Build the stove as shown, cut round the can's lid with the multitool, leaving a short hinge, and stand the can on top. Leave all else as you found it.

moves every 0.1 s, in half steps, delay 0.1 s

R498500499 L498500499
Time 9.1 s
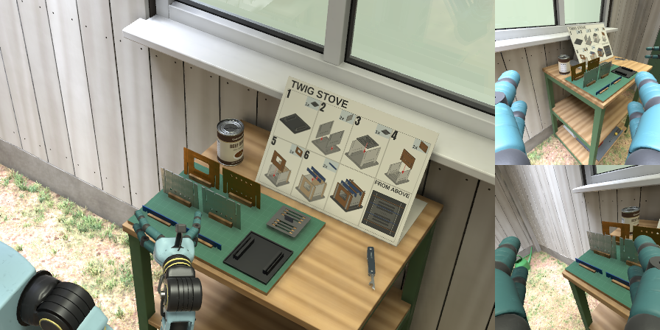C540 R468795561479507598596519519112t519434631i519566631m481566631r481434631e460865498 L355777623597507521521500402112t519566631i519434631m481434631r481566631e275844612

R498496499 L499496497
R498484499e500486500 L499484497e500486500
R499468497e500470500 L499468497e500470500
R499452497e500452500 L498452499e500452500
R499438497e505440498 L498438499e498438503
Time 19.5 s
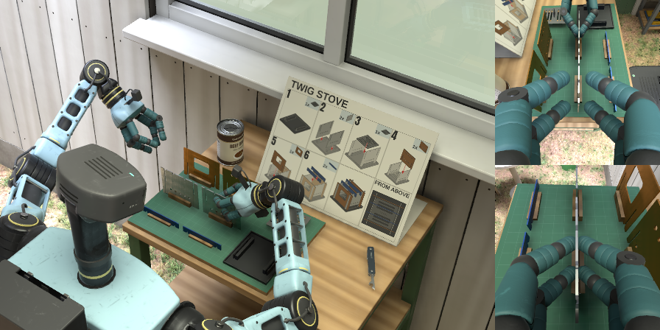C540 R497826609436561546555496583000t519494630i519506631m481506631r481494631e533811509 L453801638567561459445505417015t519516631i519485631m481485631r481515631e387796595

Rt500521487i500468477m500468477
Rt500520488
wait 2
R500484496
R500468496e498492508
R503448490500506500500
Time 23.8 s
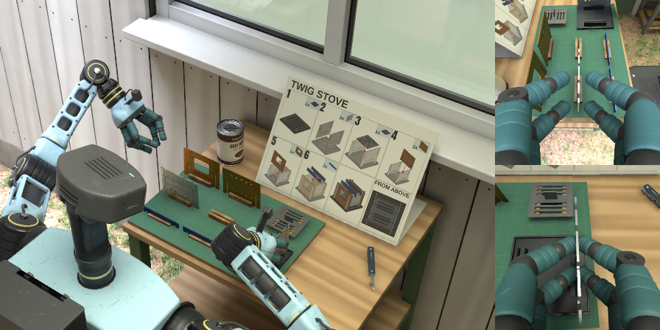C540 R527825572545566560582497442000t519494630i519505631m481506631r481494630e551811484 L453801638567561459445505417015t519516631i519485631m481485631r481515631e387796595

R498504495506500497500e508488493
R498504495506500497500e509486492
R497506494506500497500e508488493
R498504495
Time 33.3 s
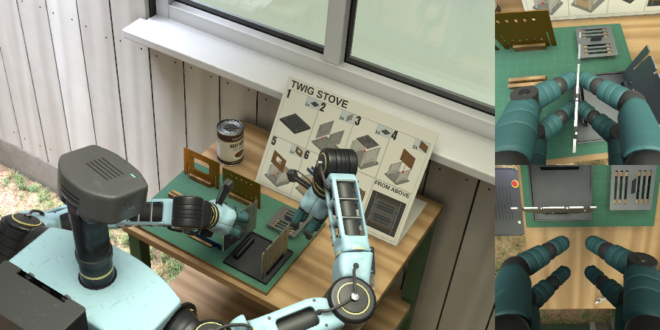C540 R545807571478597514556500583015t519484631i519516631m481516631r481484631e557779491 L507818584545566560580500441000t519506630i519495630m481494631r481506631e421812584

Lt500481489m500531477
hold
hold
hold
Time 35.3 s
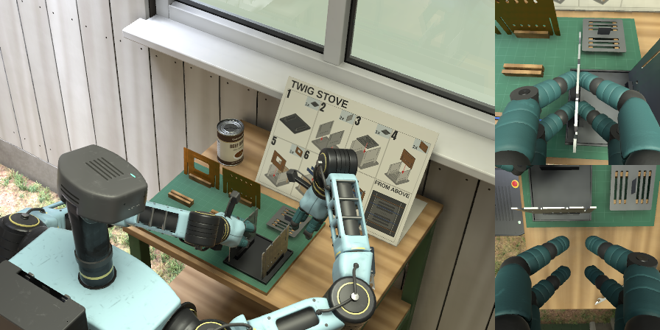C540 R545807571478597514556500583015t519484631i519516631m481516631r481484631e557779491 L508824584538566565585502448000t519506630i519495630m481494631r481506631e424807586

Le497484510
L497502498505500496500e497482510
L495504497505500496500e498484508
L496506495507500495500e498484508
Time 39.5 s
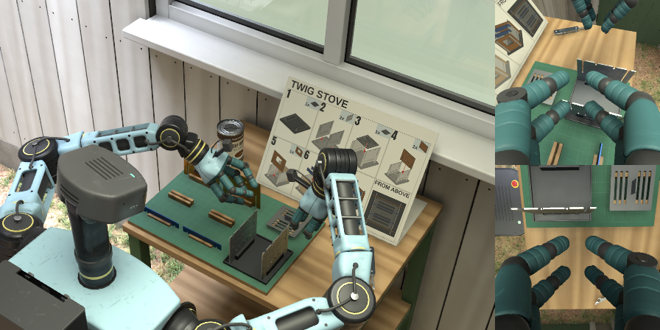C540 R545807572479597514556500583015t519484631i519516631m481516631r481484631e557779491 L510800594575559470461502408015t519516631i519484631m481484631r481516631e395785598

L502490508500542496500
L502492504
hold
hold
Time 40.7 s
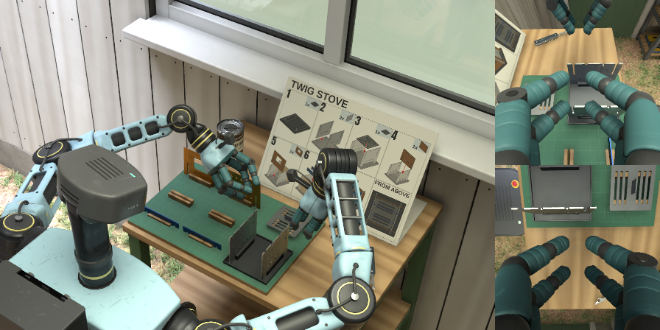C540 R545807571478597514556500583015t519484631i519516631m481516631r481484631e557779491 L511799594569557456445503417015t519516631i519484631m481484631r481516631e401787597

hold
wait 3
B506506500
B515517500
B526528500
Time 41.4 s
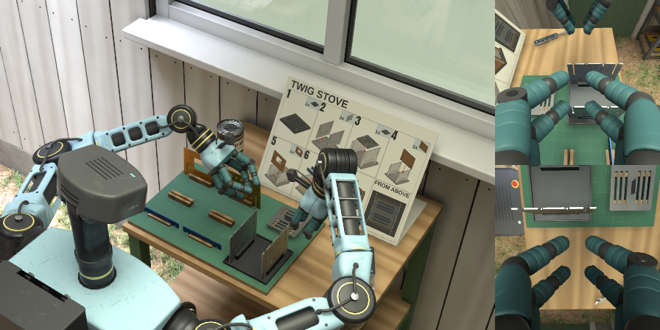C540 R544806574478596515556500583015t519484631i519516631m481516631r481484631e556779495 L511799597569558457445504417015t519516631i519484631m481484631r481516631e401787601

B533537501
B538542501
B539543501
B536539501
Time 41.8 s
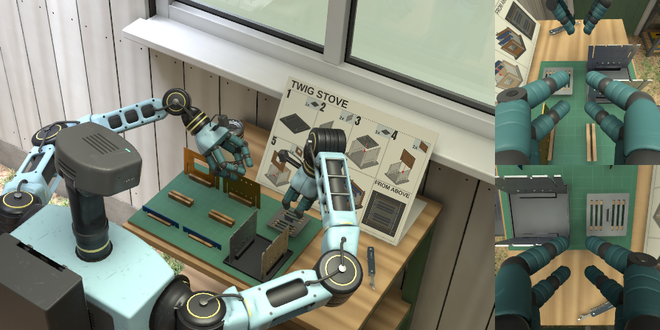C540 R539807595478597514555500583015t519484631i519516631m481516631r481484631e550779517 L505800618569557456445503417015t519516631i519484631m481484631r481516631e395787623

B529532501
B520522500
B510510500
hold
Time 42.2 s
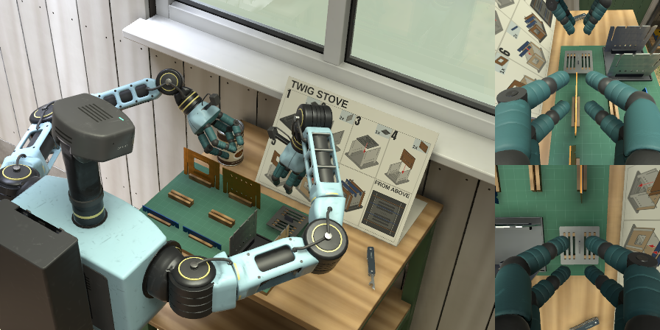C540 R535807611479597514555500583015t519484631i519516631m481516631r481484631e547779530 L501800634570557456445503417015t519516631i519484631m481484631r481516631e392787636

hold
L500498496
hold
hold
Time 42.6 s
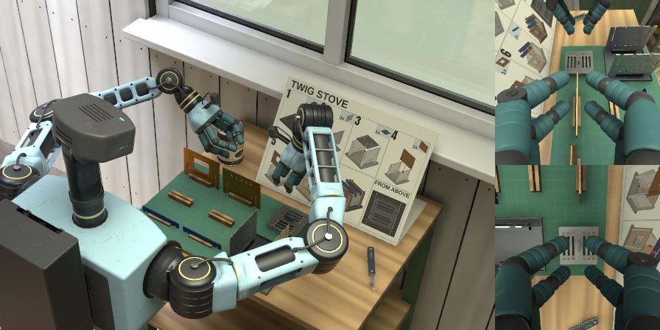C540 R535807610478597515555500583015t519484631i519516631m481516631r481484631e547779530 L502799632569557457445503417015t519516631i519484631m481484631r481516631e392787635

hold
hold
hold
hold
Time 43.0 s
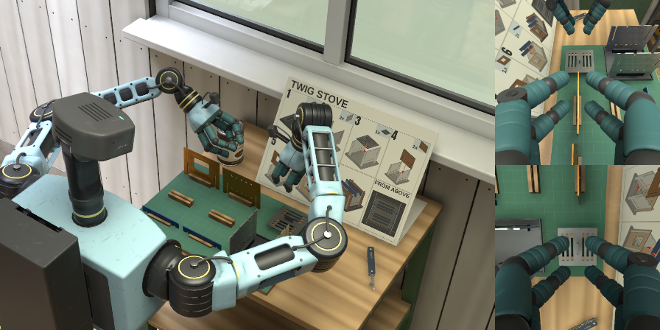C540 R535807610478597514555500583015t519484631i519516631m481516631r481484631e547779530 L501799633570557457445503416015t519516631i519484631m481484631r481516631e392787635

hold
R498520499
R499544497
R499570497
R501586498
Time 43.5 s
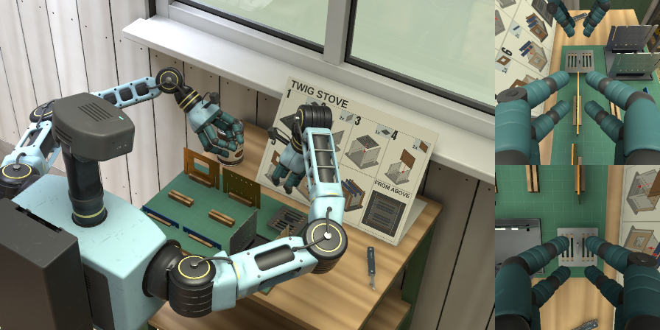C540 R535812610478597514555500583015t519484631i519516631m481516631r481484631e548782529 L501799633570557457445503417015t519516631i519484631m481484631r481516631e392787635

R501592498
R501592498
R499578497
R499564497
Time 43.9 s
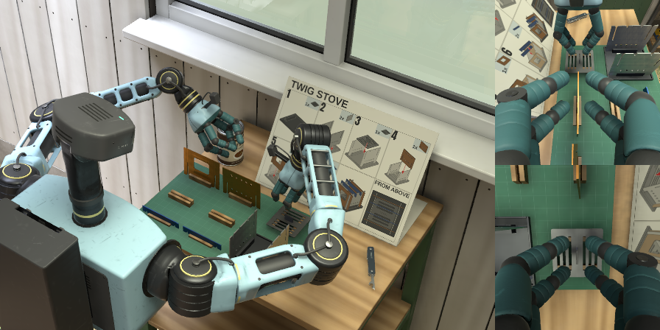C540 R536825610478597514555500583015t519484631i519516631m481516631r481484631e548788527 L501799633569557457445503416015t519516631i519484631m481484631r481516631e392787635

R499552497
R498542496
R498528499
hold
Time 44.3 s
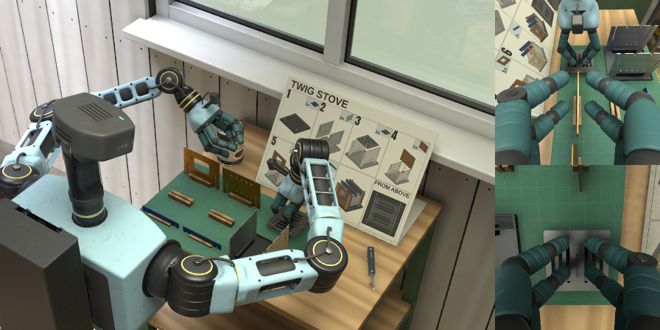C540 R536834610478597514555500583015t519484631i519516631m481516631r481484631e548790526 L501799633569557457445503416015t519516631i519484631m481484631r481516631e392787635

hold
hold
hold
Rt500506500i500495500m500495500r500505500
hold
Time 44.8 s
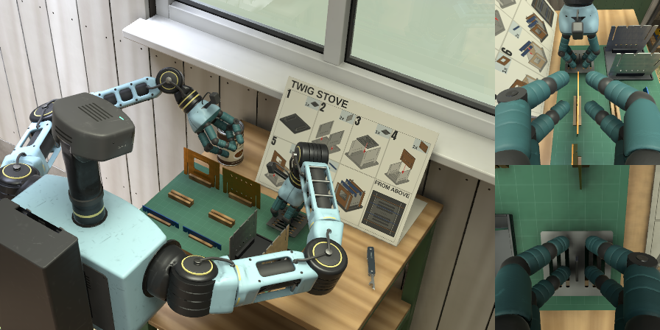C540 R536835610478597514555500583014t519485631i519515631m481515631r481485631e548791526 L501799633570557457445503416015t519516631i519484631m481484631r481516631e392787635

Rt500506500i500495500m500495500
Rt500506500i500495500m500495500r500505500
Rt500506500i500495500m500495500r500505500
Ri500495500m500495500
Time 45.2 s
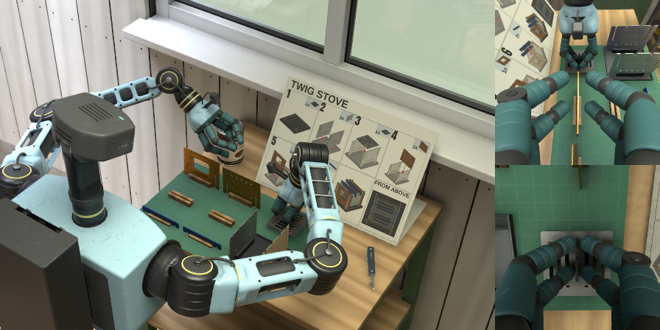C540 R536835610478597514555500583000t519493632i519509631m481509631r481490631e548791526 L501799633569557457445503417015t519516631i519484631m481484631r481516631e392787635

Ri500495500m500495500r500505500
Rt500503498i500496498m500496498r500504498
Rt500504497i500495497m500494497r500505497
Rt500504498r500505497
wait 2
R498486496
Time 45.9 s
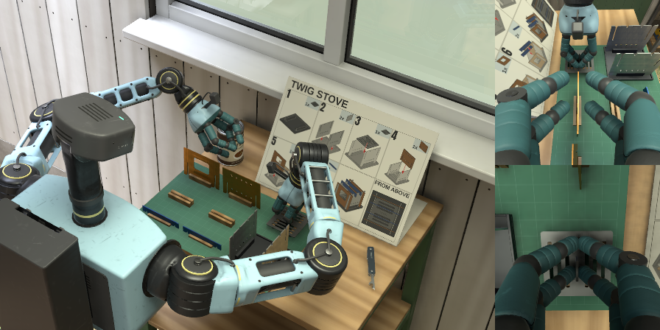C540 R536835610478597514555500583000t519495631i519508631m481507631r481492631e548791526 L501799633569557457445503417015t519516631i519484631m481484631r481516631e392787635

R499470497m500496498
R498442499i500496498
R498418499t500503499
R496398495
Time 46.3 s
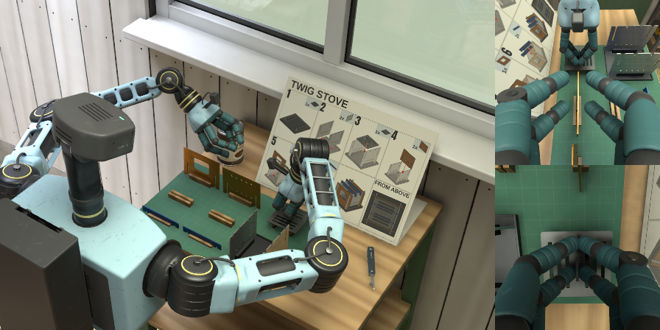C540 R536828610478597515555500583000t519495631i519508631m481507631r481492631e548788526 L502799633569557457445503417015t519516631i519484631m481484631r481516631e392787635

R491392488
R476406466t500502498
R457428441
R443458417
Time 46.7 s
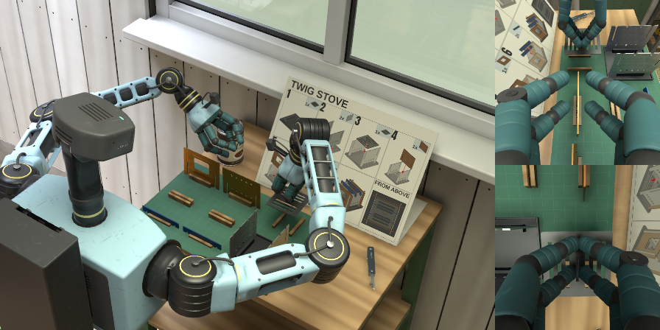C540 R532812605479597515555499583000t519495630i519508631m481508631r481492631e549783525 L501799633570557456445503417015t519516631i519484631m481484631r481516631e392787635

R434478402t500502499
R430494396
R430500396
R436504406
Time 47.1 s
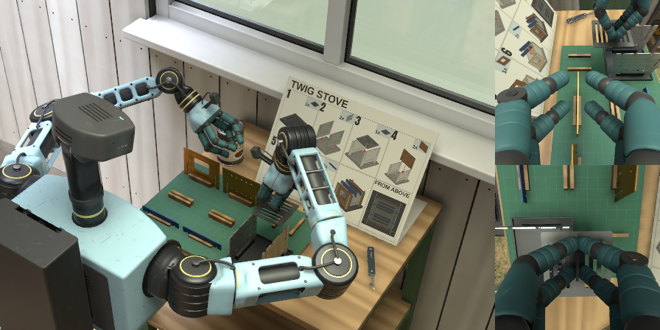C540 R522810589479597515556499583000t519495630i519508630m481508631r481492631e552783513 L501799633569557456445503417015t519516631i519484631m481484631r481516631e392787635

R447504424
R462504449
R479502472
hold
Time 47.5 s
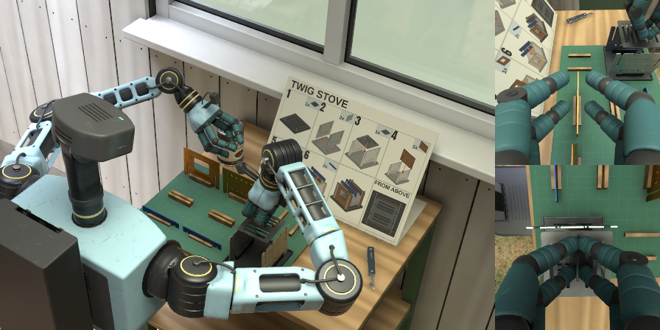C540 R517811581479597515556499583000t519495630i519508630m481508631r481492631e553784506 L501799633569557457445503417015t519516631i519484631m481484631r481516631e392787635

hold
Ri500497498
hold
R499500497500502500500i500497499
R499510497502502501500
R499520497505504503500
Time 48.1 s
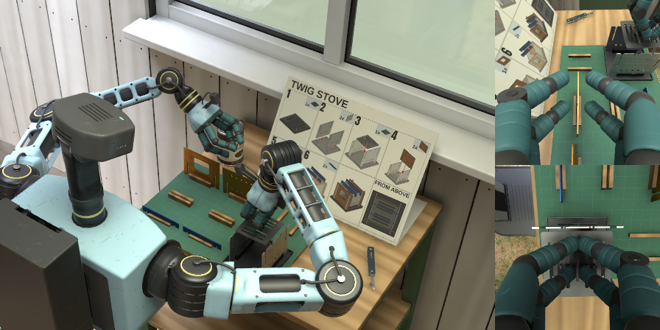C540 R516811581478597514556500583000t519495630i519508630m481508631r481492631e553784505 L502799633569557457445503417015t519516631i519484631m481484631r481516631e392787635

R498532499
R498544499
R497560498
R498576496
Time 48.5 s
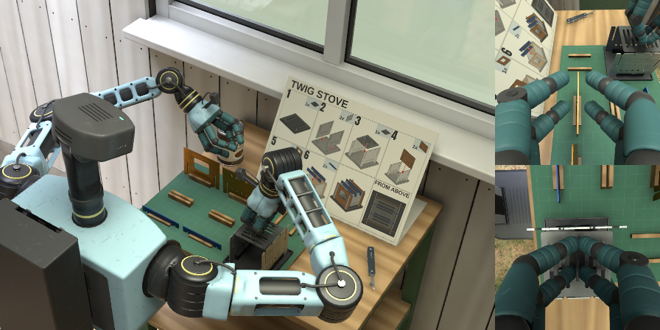C540 R516816581477596517557499582000t519495630i519508631m481508631r481492631e553786502 L502799633569557457445503417015t519516631i519484631m481484631r481516631e392787635

R498582496e497516485
R498578496
R499562497
R499542497
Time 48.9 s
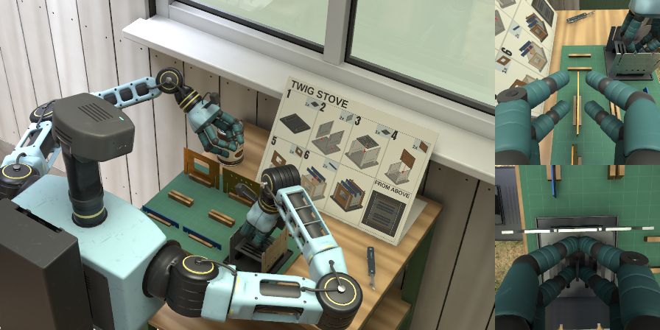C540 R516829581477596517557499582000t519495630i519508631m481508631r481492631e553789500 L502799633569557457445503416015t519516631i519484631m481484631r481516631e392787635

R498524499
R498510499
hold
hold
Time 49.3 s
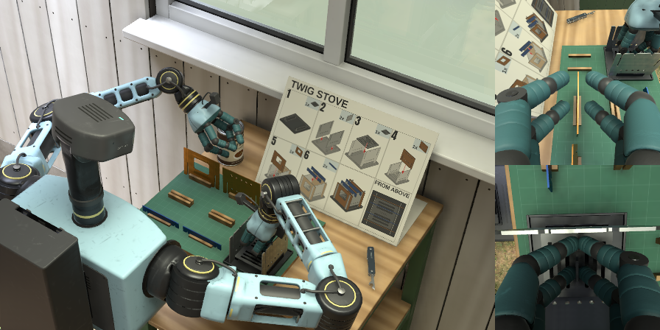C540 R516833581477596517557499582000t519495630i519508631m481508631r481492631e553789499 L501799633570557457445503417015t519516631i519484631m481484631r481516631e392787635

Rt500501500i500498499m500496499r500503499 Lt500503500i500498500m500498500r500502500
Rt500496500i500502499m500501499r500499499
Rt500490500i500507500m500506500r500494500 Lt500502500
Rt500489500i500508500m500508500r500493500
Ri500507501m500508501r500492501
Rt500497501m500505501r500496501
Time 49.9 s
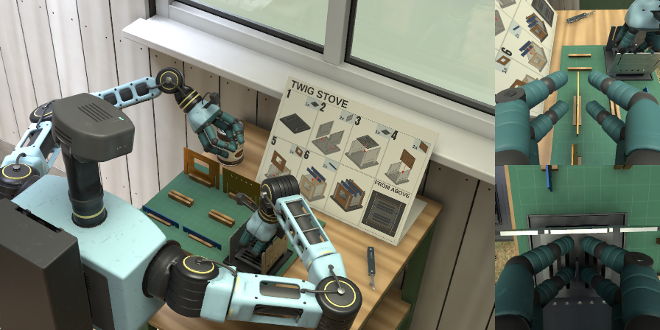C540 R516833581477596517557499582012t519485631i519514630m481512631r481487630e553790499 L502799633569557457445503416020t519518631i519482631m481482631r481518631e392787635

R498484499m500504501r500497501 L503510495
R498458499t500501500i500500501m500504501r500497501 L512532491
R498428499i500499500 L520556486500502500500
R498404499i500499500m500501500r500499500 L526572483
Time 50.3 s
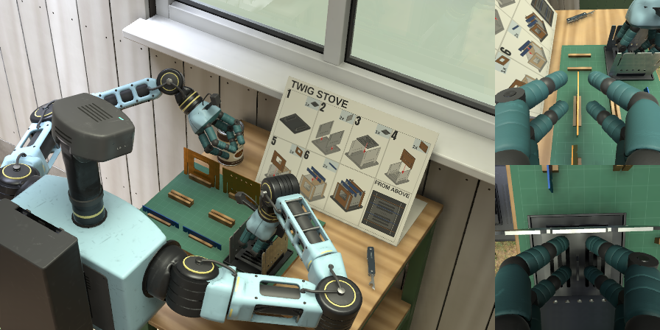C540 R516830581477596517557499582016t519484631i519516631m481516631r481485631e553788500 L503802632569557456445503417020t519518631i519482631m481482631r481518631e393788635

R505392496501498503500m500499500 L526576483
R515388490505498507500m500499500 L523572483
R538400478512498519500 L517558487
R566420464521500532500 L510542490
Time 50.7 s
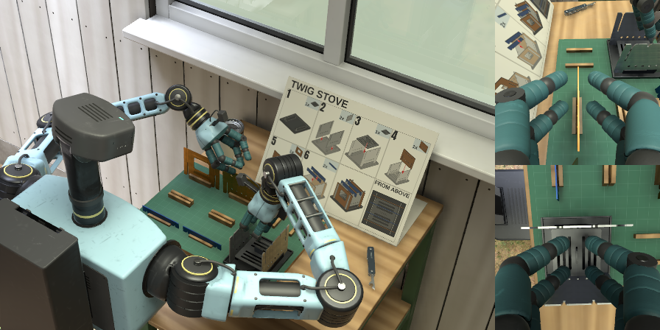C540 R518814580475595518557499582015t519485631i519516631m481516631r481484631e553784499 L507814630569557456444503417020t519518631i519482631m481482631r481518631e396793634

R589438452528500544500 L507526492
R604450446532500548500
R610456445536498550500
R610456445536498550500 L498502499
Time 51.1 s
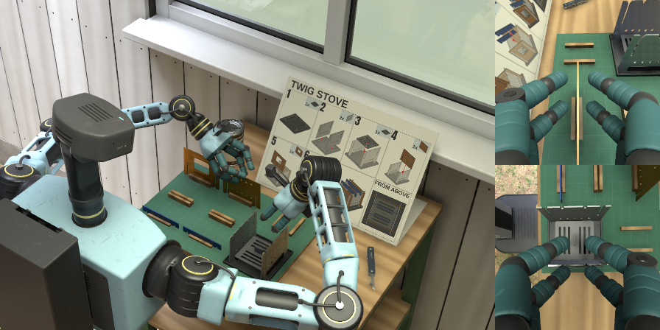C540 R533802572452581533556500583015t519485631i519516631m481516631r481484631e551782482 L508818629569557456444503417020t519518631i519482631m481482631r481518631e397795633

R600460449533500547500
R587464455529500542500
R563474467522500531500
R537486480
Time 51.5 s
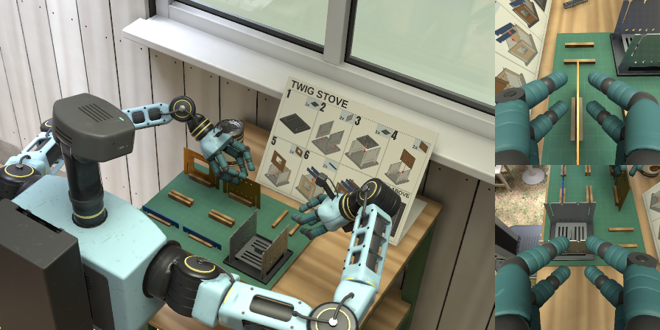C540 R546797566435563544556500583015t519485631i519516631m481516631r481484631e548780475 L508818629569557456444503417020t519518631i519482631m481482631r481518631e397795633

hold
hold
hold
hold
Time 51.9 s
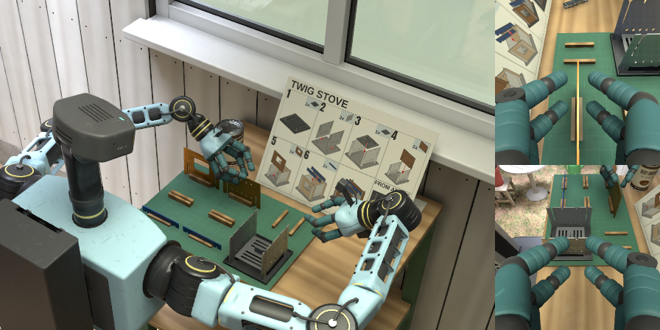C540 R550796565432557546556500583015t519485631i519516631m481516631r481484631e548780475 L508818629569557456444503417020t519518631i519482631m481482631r481518631e397795633

hold
hold
R496498500 L496498500
R495498502
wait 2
R496498500
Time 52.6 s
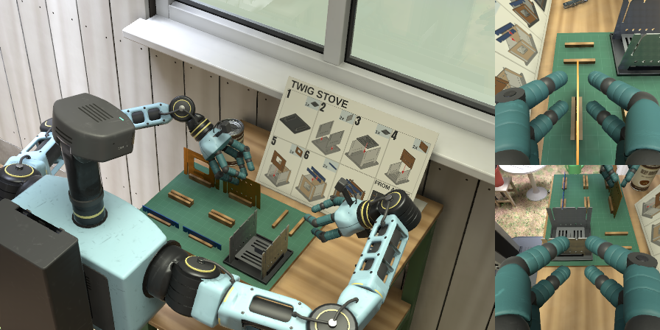C540 R549796565432558546556500583015t519485631i519516631m481516631r481484631e548781475 L508818629569557456444503417020t519518631i519482631m481482631r481518631e396795633

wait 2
Lt500495500i500505500m500505500r500495500
hold
Lt500495500m500505500r500495500
Lt500495500i500505500m500505500r500495500
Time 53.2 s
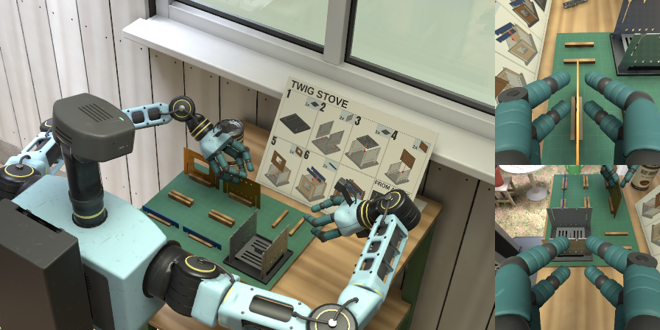C540 R549795565432558546556500583015t519485631i519516631m481516631r481484631e548780475 L508818629569557456444503417011t519514631i519486631m481486631r481514631e396795633

Lt500495500i500505500m500505500r500495500
Lt500495500i500505500m500505500r500495500
Lt500495500i500505500m500505500r500495500
Lt500495500i500505500m500505500r500495500
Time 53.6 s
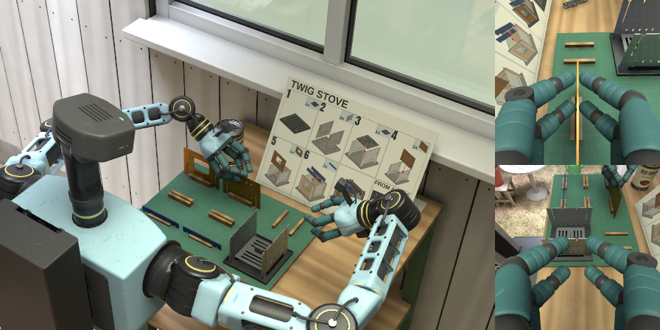C540 R549795565432558546556500583015t519485631i519516631m481516631r481484631e548780475 L508818629569557456444503417000t519507631i519492631m481492631r481508631e396795633

Lt500499500i500501500m500501500r500499500
Lt500497498i500506497m500506497r500494497
Lt500497497m500507496
Lt500492495i500512493m500513493r500487493
Lt500498499i500503498m500504498r500496498
Li500502499
Lt500499500
L497496501
L497486501
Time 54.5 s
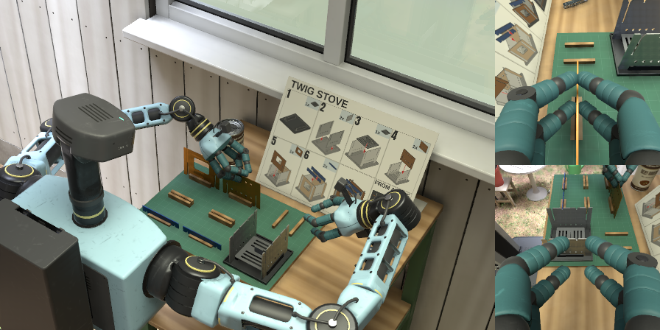C540 R549795565432558546556500583015t519485631i519516631m481516631r481484631e548780475 L508818629569557456444503417000t519506630i519493630m481493631r481507631e396795633

L497472498
L499450490
L504432477
L515418453
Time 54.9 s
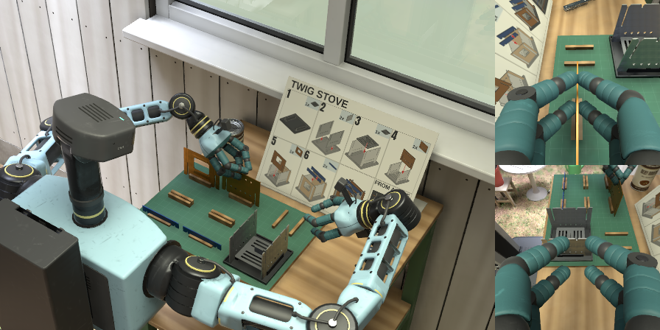C540 R549796565432558546556500583015t519485631i519516631m481516631r481484631e548780475 L508814628569557456445503417000t519506630i519493630m481493631r481507631e397793634

L526412430
L534410411499500502500
L537412402497500501500e549448495
L539424395
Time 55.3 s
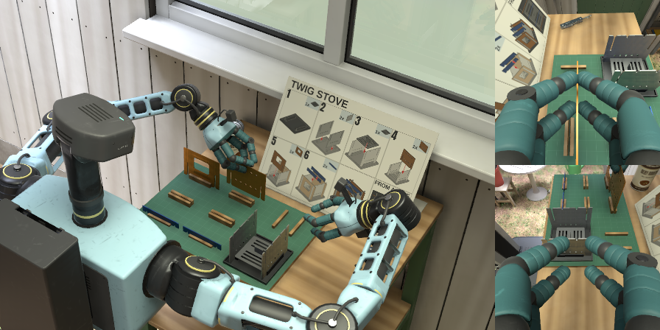C540 R549796565432558546556500583015t519485631i519516631m481516631r481484631e548780475 L513800618569558456444503417000t519506630i519493630m481493631r481507631e402786634

L541440392497500501500
L543466389497500501500
L542488390
L536504401497500501500
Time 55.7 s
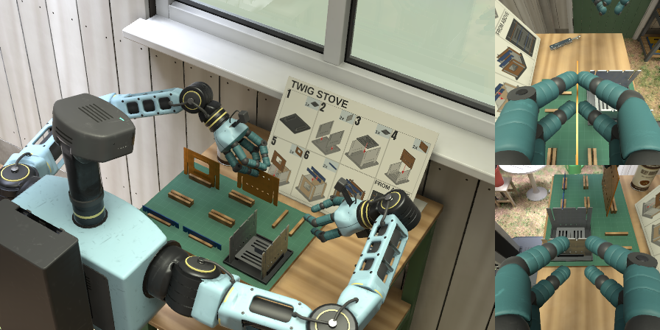C540 R549796565432558546556500583015t519485631i519516631m481516631r481484631e548781475 L521792599568558455445501417000t519506630i519493630m481493631r481507631e410780632

L529508417
L516506447
L507502472
hold
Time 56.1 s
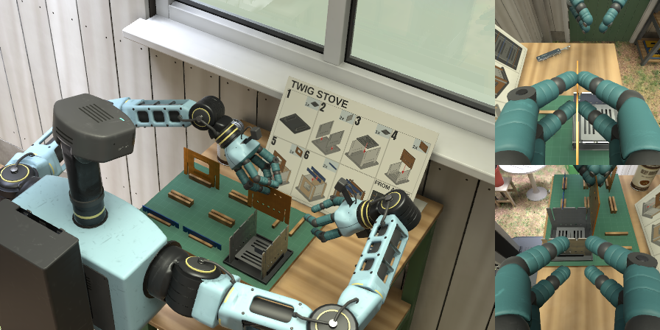C540 R549796565432558546556500583015t519485631i519516631m481516631r481484631e548781475 L525793589568558455445500417000t519506630i519493630m481493631r481507631e415779630

hold
hold
hold
hold
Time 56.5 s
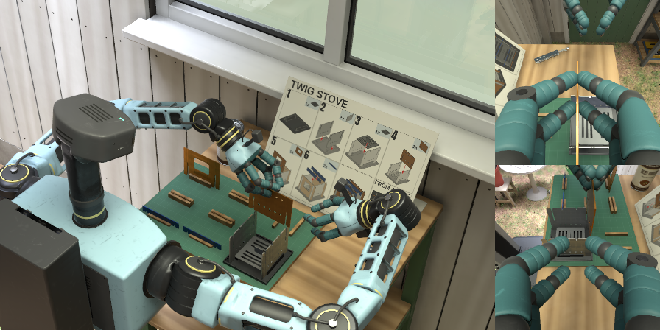C540 R549795565432558546556500583015t519485631i519516631m481516631r481484631e548781475 L526793588568558455445500417000t519506630i519493630m481493631r481507631e415779630

hold
hold
L496504500498502496500
L495510502497502494500
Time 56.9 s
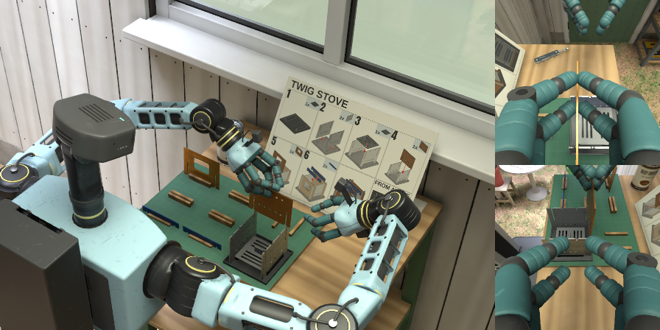C540 R549796565432558546556500583015t519485631i519516631m481516631r481484631e548781475 L526793588568558455444500417000t519506630i519493630m481493631r481507631e415779630

L495516502497502494500
L496520502
L497526501
L498532499
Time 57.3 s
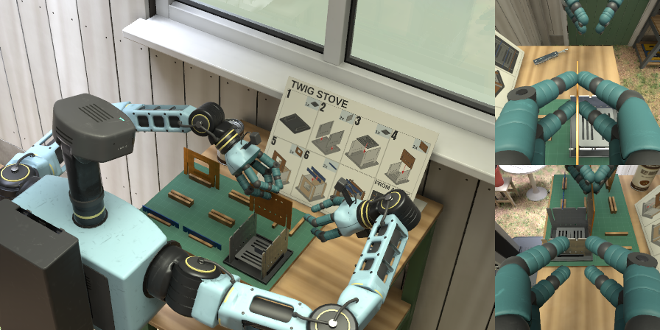C540 R549795565432558546556500583015t519485631i519516631m481516631r481484631e548781475 L525796589569555453444500417000t519506630i519493630m481493631r481507631e414782630

L497542498
L497550498
L496552500
L497550501
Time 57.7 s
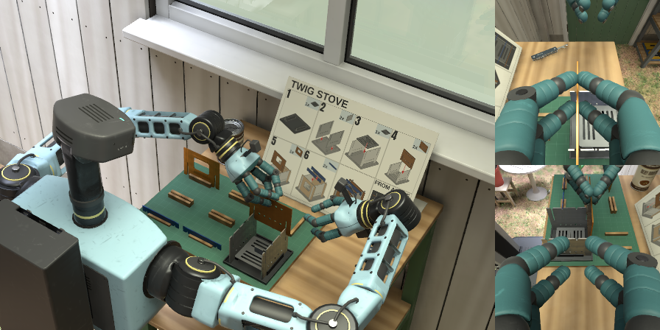C540 R549796565432558546556500583015t519485631i519516631m481516631r481484631e548781475 L526802588569555453444500417000t519506630i519493630m481493631r481507631e413786630

L497550501
L498550499
L497550498
L497548498
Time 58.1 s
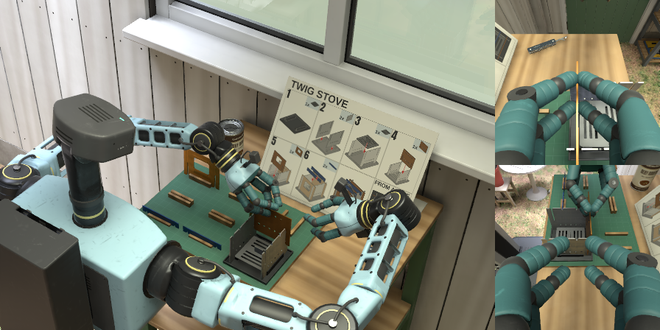C540 R549796565432558546556500583015t519485631i519516631m481516631r481484631e548781475 L526811589569555453444500417000t519506630i519493630m481493631r481507631e413790630

L496540500
L497530501
L497518501
hold
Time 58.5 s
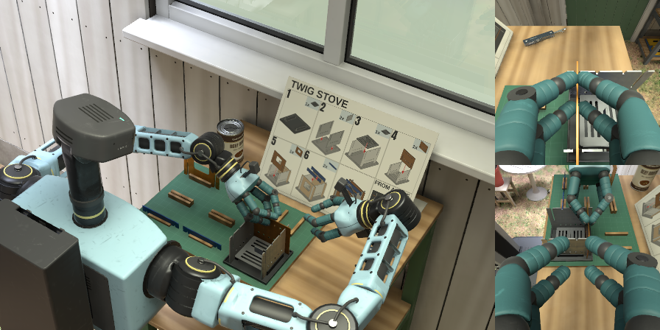C540 R549796565432558546556500583015t519485631i519516631m481516631r481484631e548781475 L525817589569555453444500417000t519506630i519493630m481493631r481507631e412793629

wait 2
Li500502499m500503499r500497499
Lt500503500i500498500m500498500r500502500
Lt500508500i500493500m500494500r500506500
Lt500509501i500492501m500492501r500508501
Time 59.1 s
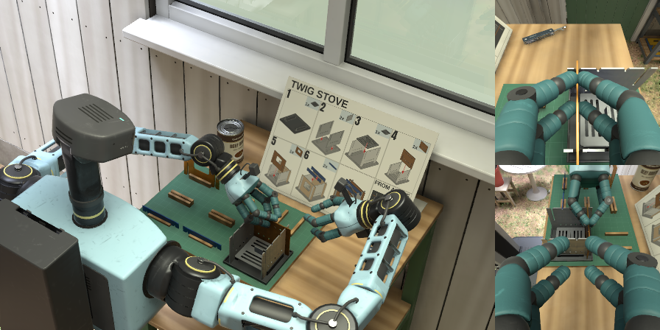C540 R549796565432558546556500583015t519485631i519516631m481516631r481484631e548781475 L525818589569555453444500417000t519508630i519492630m481492631r481508631e412793629

hold
L497498498m500496500r500504500
Lt500501500
hold
